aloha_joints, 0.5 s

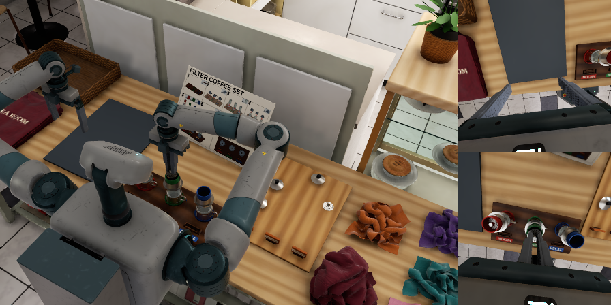R joints 98 2 -87 106 -81 90 -75, 443 116 193, 0 0 -100, 0 -100 0, 12. L joints 107 87 -89 114 99 -106 29, 422 543 236, 0 0 -100, 0 -100 0, 128. Torso joints 645. Base. Camera -389 -498 1381, 62 29 -73, 46 -89 3
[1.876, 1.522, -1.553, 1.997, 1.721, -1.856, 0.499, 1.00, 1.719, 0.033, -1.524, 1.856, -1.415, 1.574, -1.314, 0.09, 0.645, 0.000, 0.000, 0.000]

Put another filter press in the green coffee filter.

[1.876, 1.521, -1.553, 1.997, 1.721, -1.856, 0.500, 1.00, 1.683, 0.033, -1.556, 1.866, -1.459, 1.552, -1.308, 0.00, 0.645, 0.000, 0.000, 0.000]
